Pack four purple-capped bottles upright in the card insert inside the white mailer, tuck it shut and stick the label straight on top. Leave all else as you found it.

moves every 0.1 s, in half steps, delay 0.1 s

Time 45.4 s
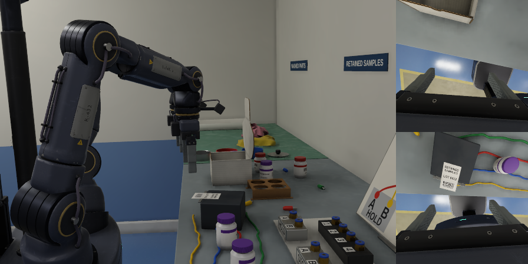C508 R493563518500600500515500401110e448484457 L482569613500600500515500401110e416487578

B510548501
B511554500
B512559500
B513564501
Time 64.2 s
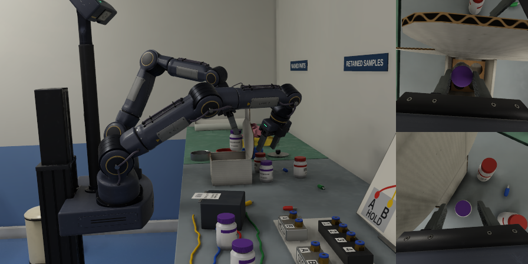C508 R560574622471587540581500559063e504522570 L535561640530595501501500400041e452489681

L498526500
R498502500 L498556500e519510504
R498518498 L498578502
R500534498 L498580502
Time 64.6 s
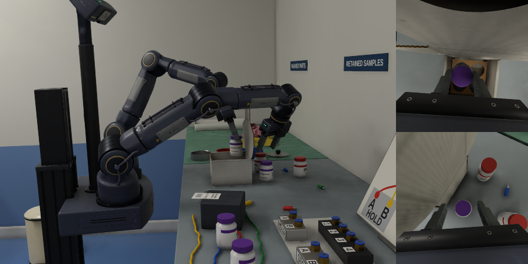C508 R561575622471587540581500559063e504522570 L535568640531595501502500400041e454490681

R500544498 L498572500
R498546498 L496558498
R496546498 L496550500
R498538498 L498544500
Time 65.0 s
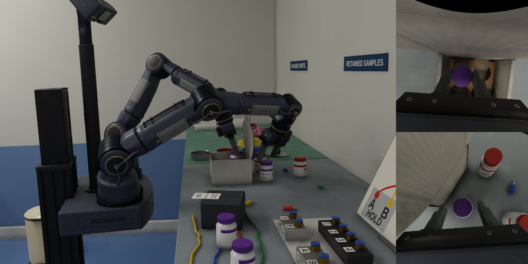C508 R561584621471587540581500559063e505524568 L535583640530595501501500400041e458492680

R498520500 L498528500
R498506500
hold
R498498500500500500475 L498498500500500500510
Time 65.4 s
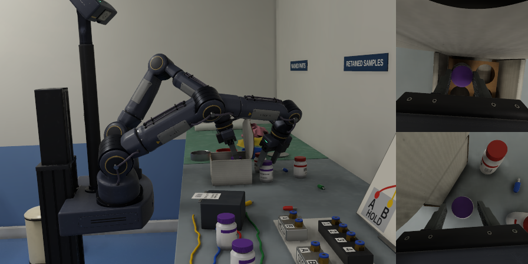C508 R561588621471587540581500559063e506525568 L535588640531595501501500400041e461493679

L500498500500500500507
hold
L498498500
hold
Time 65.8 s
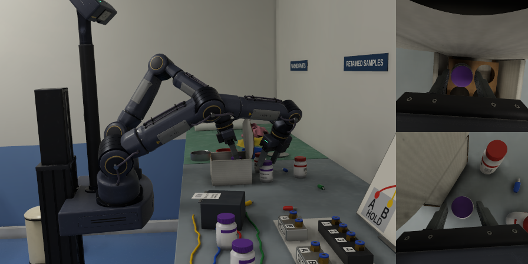C508 R561588621471587540581500559059e506525568 L535588640530595501501500400051e461494679

hold
hold
hold
R499470492500502500500 L498470500
R502442480500506500500 L498438502500500500482
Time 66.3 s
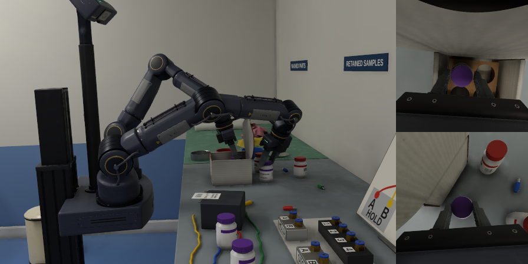C508 R561588621470587540581500559041e506525568 L535587640530595501501500400048e461494679

R505424455500518500500 L493408505502508500500
R508426433500528500500 L487396510502520502500
R508426416500534500500 L482396516502530504500
R504434417500536500500 L480406520504536504500
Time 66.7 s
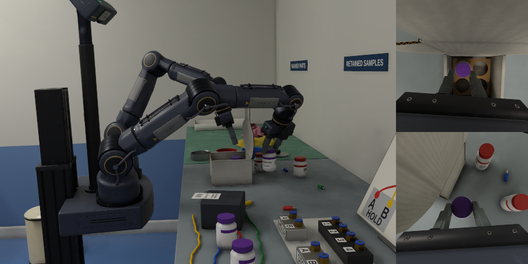C508 R563573611477587544589500546041e502519562 L534568641530595499492501400030e454490682

R495446422500538500500e452450453 L482418522505538505500
R488458429500540500500 L487428524505538505500
R479470438500538500500 L493446523505538505500
R471478443500538500500 L501460522505540505500
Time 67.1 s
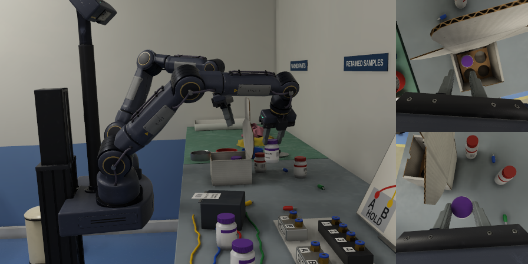C508 R562563595490586549598500520041e492508551 L531552646526597494466504406030e448489687

R466482452500540500500 L507474523505540505500
R463486462500540500500 L511484525504540504500
R459490475500538500500 L513492525504538504500
R452494485500538500500 L515496526507538505500
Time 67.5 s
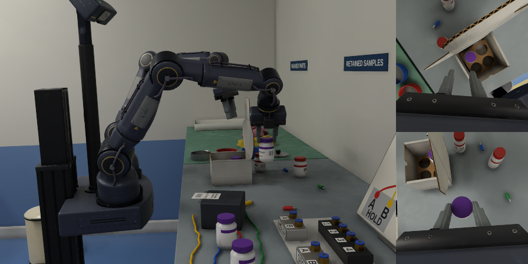C508 R555560585505586550600500492041e477497544 L533547651520598491440505420030e450490690

R447496496500538500500 L515498524507540505500
R448498500500538502500 L515496524504540504500
R448498502500538502500 L517498524504538504500
R448498506498540500500 L517498526505538505500
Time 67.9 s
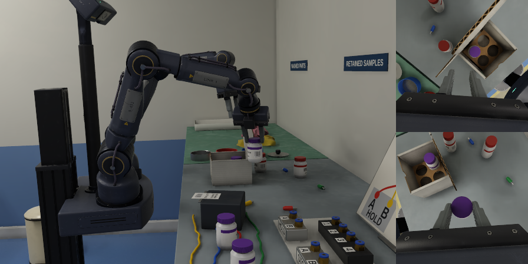C508 R545559584518586547593500464041e461489542 L536546656514599490420505440030e455493691

R455498511498540500500 L517498524505540505500
R466498522500538500500 L515496526504540504500
R478498533500538500500 L517498526504540504500
R485498544500540500500 L517498526505538505500
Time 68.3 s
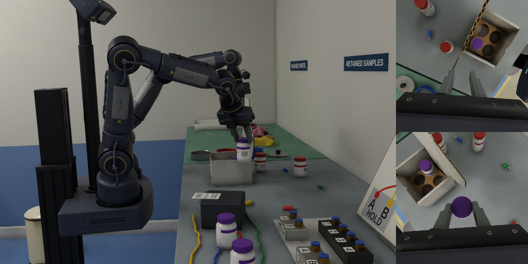C508 R537559588530586540580500440041e448486542 L540546661507599490406503465030e461497691

R492498549500540500500 L517498524505538505500
R496498553500540500500 L515498524504538504500
R496498553502540500500 L511508521504530502500
R496498555502540500500 L506518515502520502500
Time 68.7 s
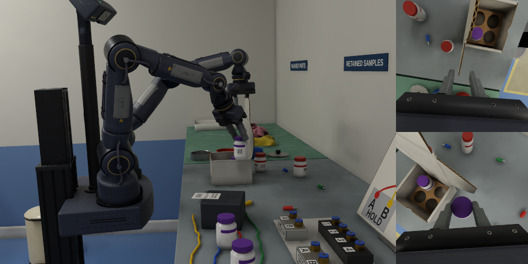C508 R536559598541587529560499420041e446485543 L544546666501600492400501492030e468502690

R494498553502540500500 L503516508502510502500
R494498553500540500500 L500506502
R494498551500542500500
R496498551500540500500
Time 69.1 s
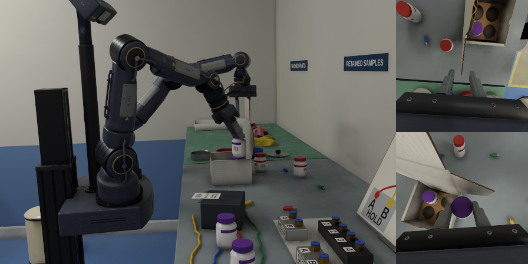C508 R535559609547586517535500406041e450484549 L545549668500600493400500499030e470504690

R496498551502540500500
R496500551502538500500
R500504550500530500500
R508508547500518500500
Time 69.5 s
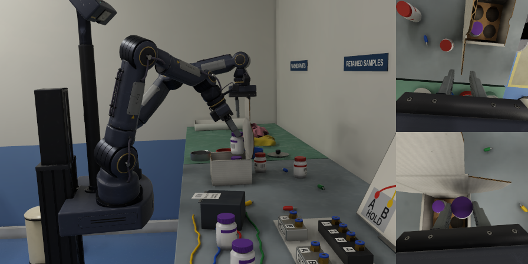C508 R535559620550586504508500400041e456484559 L545549668500600493400500498030e470504690

R507506529500508500500
hold
hold
R498498498502500500500
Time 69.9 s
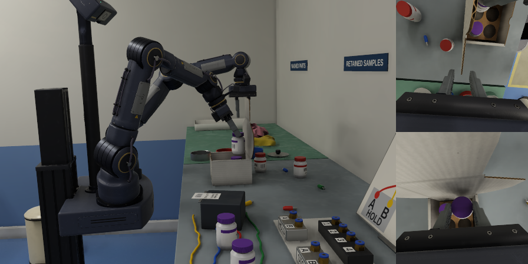C508 R536561625550586501502500400041e460484567 L545549668500600493400500498030e470504690

R498498500
R498502500
R496526500
R494554501
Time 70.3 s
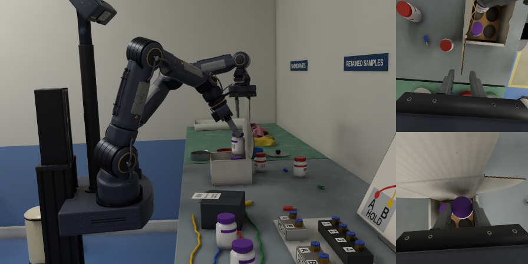C508 R536561625550586502502501400041e460484566 L545549668500600493400500498030e470504691

R494574501
R496578500
R498570498
R498558500
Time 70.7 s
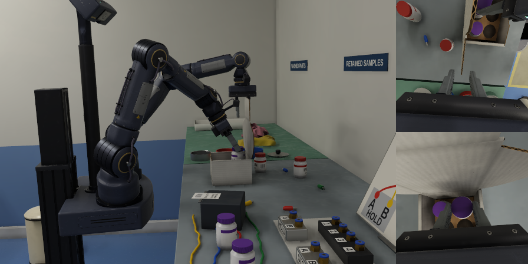C508 R535576625550587501502500400041e463486571 L545549668500600493400500498030e470504690

R498550500
R498546500500500500510
R498528498500500500507
R498510498
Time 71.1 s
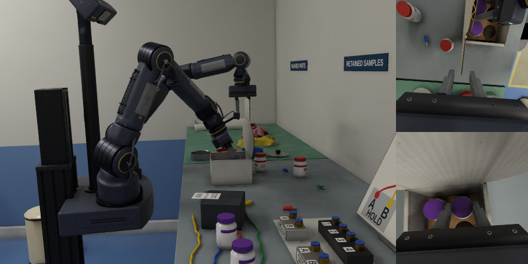C508 R536587625550587501502500400041e466488576 L545549668500600493400500498030e470504691

hold
hold
hold
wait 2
R498470498
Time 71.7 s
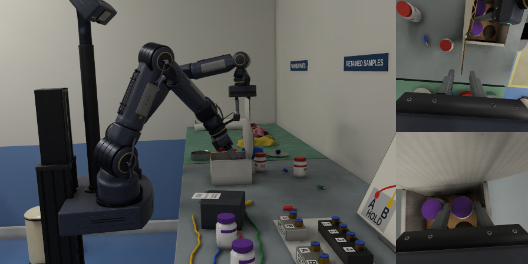C508 R535587625550587501502500400048e467488577 L545549668500600493400500498030e470504691

R497442494500500500514
R494432466500500502500
R490444435500500504500
R485466407499500506500
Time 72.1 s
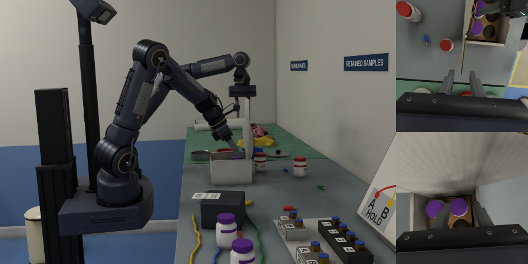C508 R535577621549587501502500400048e463486571 L545549668500600493400500498030e470504691

R483488393499500508500
R483498387499500508500
R483498387501502508500
R483498389499502508500
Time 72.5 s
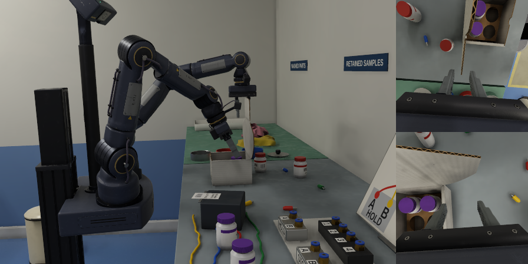C508 R532574599545589501502500400062e455484555 L545549668500600493400500498030e470504691

R483498389499500508500
R483498387499500508500
R483498387499500508500
R483498389499500508500
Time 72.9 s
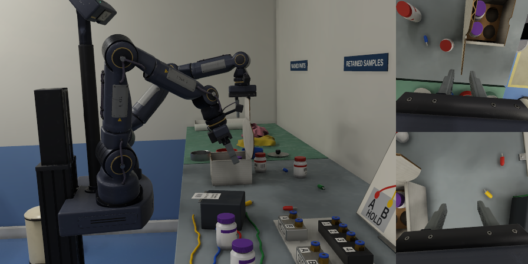C508 R528574576539592501502500400062e444484544 L545549667500600493400500498030e470504691

R483498389499500508500
R483496389499500508500
R483496387499500508500
R483498391499500508500
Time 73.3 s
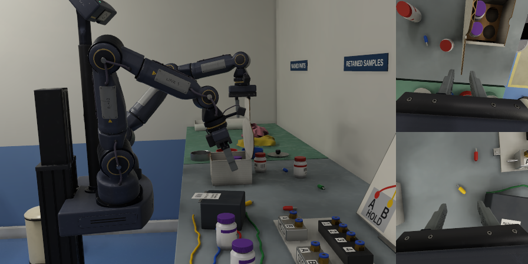C508 R525574552534594501502501400062e436485540 L545549667500600493400500498030e470504690

R483498391499500508500
R483498387499500508500
R481498389499500508500
R481498389499500508500
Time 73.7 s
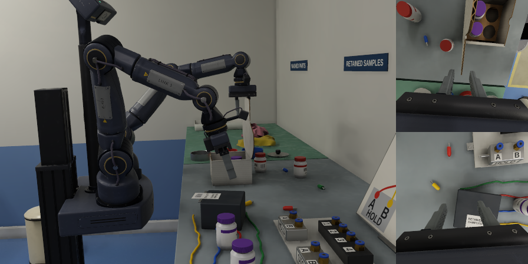C508 R522574530528596501502501400062e434485539 L545549667500600493400500498030e470504690

R483496387499500508500
R483496387499500506500
R483498387499500506500
R483498391499500508500
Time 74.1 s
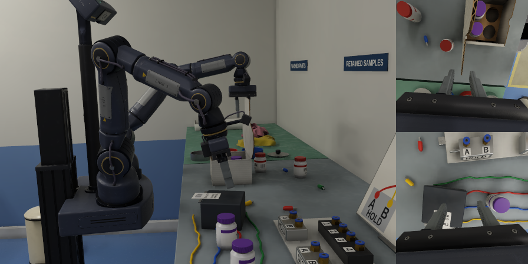C508 R518573506523597501502501400062e440485540 L545549667500600493400500498030e470504690

R484498395499500508500
R486506417499500506500
R489514443
R495512472498500502500
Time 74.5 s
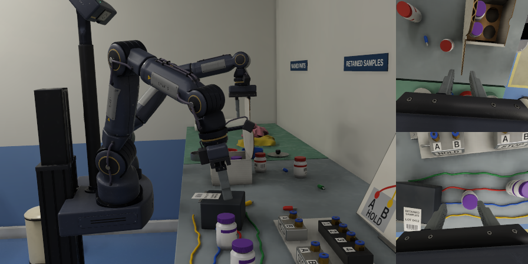C508 R515574487518598501502501400062e451488537 L545549667500600493400500498030e470504690

R497504492
hold
hold
hold
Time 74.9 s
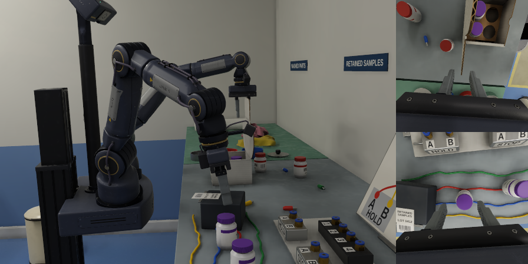C508 R515576484517599501502500400062e454489536 L545549667500600493400500498030e470504690

hold
R498498504
hold
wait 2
R493514495
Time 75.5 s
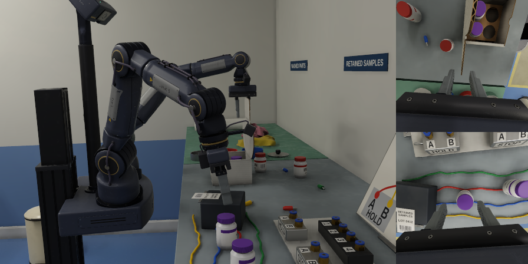C508 R515576485517599501502500400062e454489536 L545549667500600493400500498030e470504690

R491530491
R493544491
R496546496
R498542500
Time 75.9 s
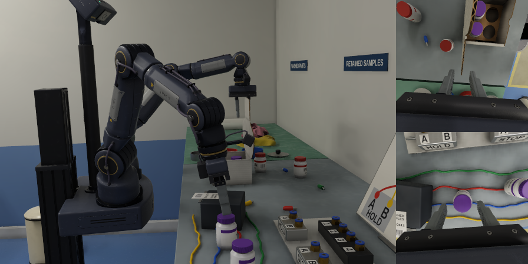C508 R514582483517599501502500400062e456490535 L545549667500600493400500498030e470504690

R498536502
R498520502
hold
hold
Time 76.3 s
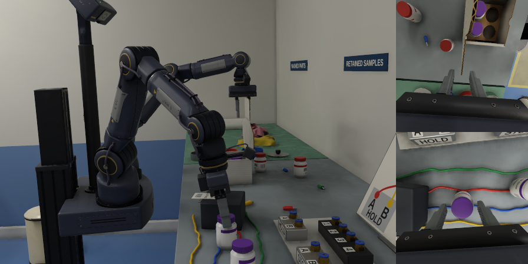C508 R515589483517599501502500400062e459492534 L545549667500600493400500498030e470504690

R496496500500500500476
hold
hold
hold
hold
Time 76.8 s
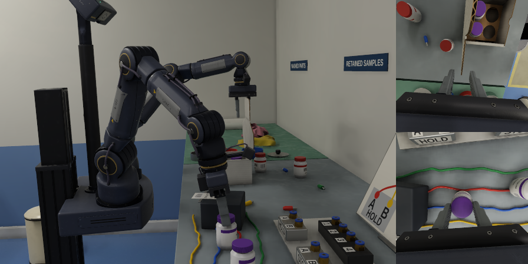C508 R514589483517599501502500400042e459492534 L545549667500600493400500498030e470504690

hold
hold
R498498502500500498496
hold
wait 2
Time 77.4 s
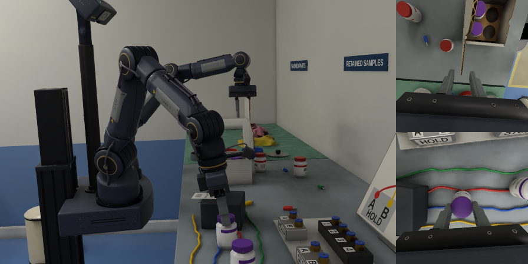C508 R514589483518598501502500400041e459492534 L545549667500600493400500498030e470504690

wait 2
R498470500
R498438500
R498406500
R499394506
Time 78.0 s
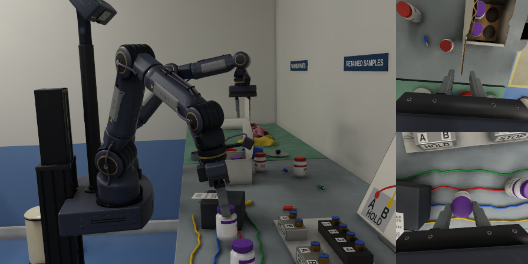C508 R514581483518598501502500400041e457490535 L545549667500600493400500498030e470504690

R499390524
R500406548
R501440576
R501472598
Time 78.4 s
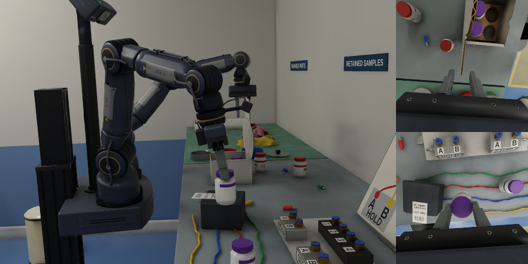C508 R515560489518598500502500400041e447486538 L545549667500600493400500498030e470504690

R501492615
R501498615
R502500617
R502500617
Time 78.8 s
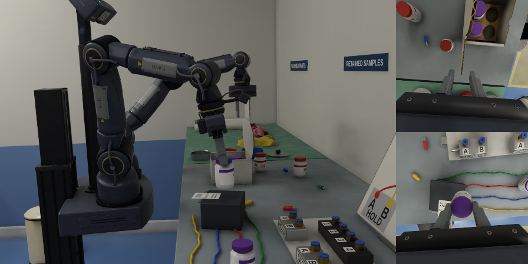C508 R516559512518598500502500400041e434485539 L545549667500600493400500498030e470504690

R502498617
R501498615
R501500615
R501500615
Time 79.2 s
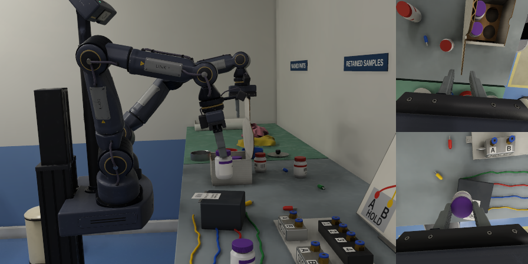C508 R516559536518598500502500400041e429485538 L545549667500600493400500498030e470504690

R503498612
R503498614
R501500615
R501500613
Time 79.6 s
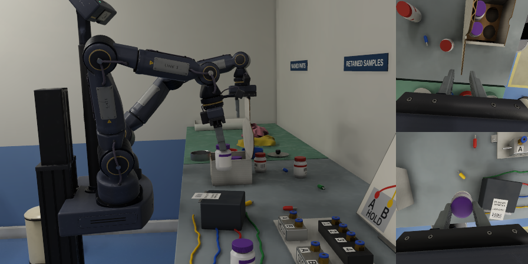C508 R517559559518598500502500400041e432485538 L545549667500600493400500498030e470504690

R502498617
R503498612
R503500614
R501500613
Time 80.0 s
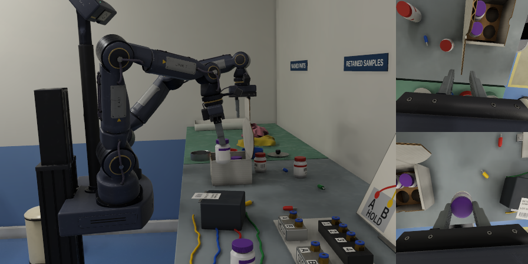C508 R518559583518598500502500400041e441484542 L545549667500600493400500498030e470504690

R501498613e554496552
R501498615
R503500612
R502502606
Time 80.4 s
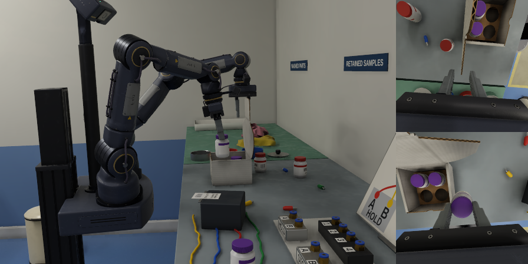C508 R519559607518598500502500400041e453484552 L545549668500600493400500498030e470504691

R501504593
R500506570
R500506536
R499502512
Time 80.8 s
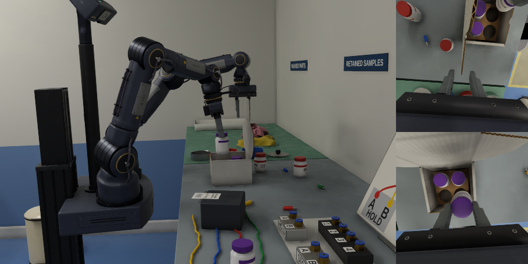C508 R520561624518598500502500400041e461485564 L545549668500600493400500498030e470504691

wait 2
R498498498
hold
R498498496
hold
